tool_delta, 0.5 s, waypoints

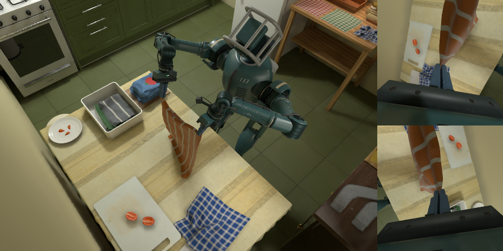R -121 1019 902, -14 88 -46, -77 -39 -50, 2. L 57 1019 683, -42 90 -12, 65 39 64, 3. Base. Camera 2180, 1 82 58, 100 -1 0

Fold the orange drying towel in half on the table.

R514603496483500500501 L510397494517500500501 B500500500
